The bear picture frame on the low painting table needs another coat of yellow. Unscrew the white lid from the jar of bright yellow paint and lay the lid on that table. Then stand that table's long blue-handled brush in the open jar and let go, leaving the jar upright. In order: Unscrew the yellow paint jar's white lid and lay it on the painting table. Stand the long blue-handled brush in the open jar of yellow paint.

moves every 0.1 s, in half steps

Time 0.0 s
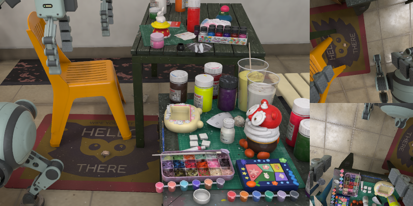C530 R447578435500600500499500600116e417546360 L460593536500600500501500400116e406567591

hold
R500504500 L500504500
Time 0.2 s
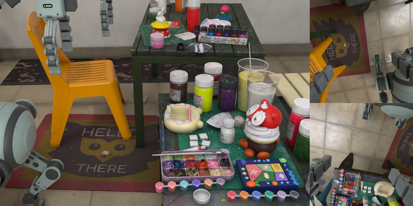C530 R447578435500600500499500600116e417546360 L460593535500600500501500400116e406567591

R500516500e500516500 L500516500e500516500
R500534500e500534500 L500534500e500534500
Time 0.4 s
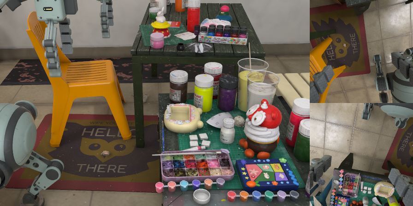C530 R446581435500600500499500600116e417548360 L460596535500600500500500400116e406569591

R500546500e500544500 L500548500e498544501
R500550500e499546498 L500550500e498546501
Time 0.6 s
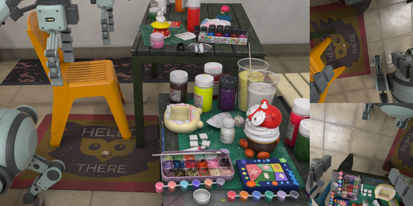C530 R446587435500600500499500600116e417553360 L460602535500600500501500400116e406574591

R500550500e499546498 L500550500e498546501
R500546500e500546500 L500546500e500544500
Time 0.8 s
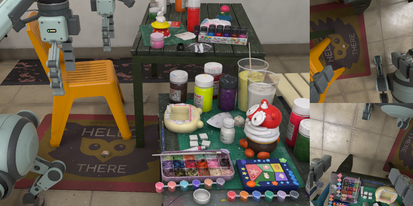C530 R446592435500600500499500600116e417558360 L460607535500600500500500400116e406579591

R500542500e500544500 L500542500e500544500
R500542500e500544500 L500542500e500544500
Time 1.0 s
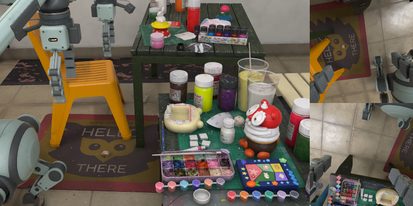C530 R446597435500600500499500600116e417563360 L460612535500600500501500400116e406584591

R500540500e500542500 L500540500e500542500
R500530500e501536502 L500530500e503536497
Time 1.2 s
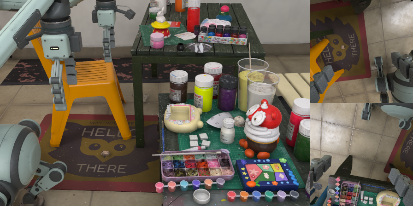C530 R446601435500600500499500600116e417568360 L460616535500600500500500400116e406588591

R500514500e501520502 L500514500e504522499
hold
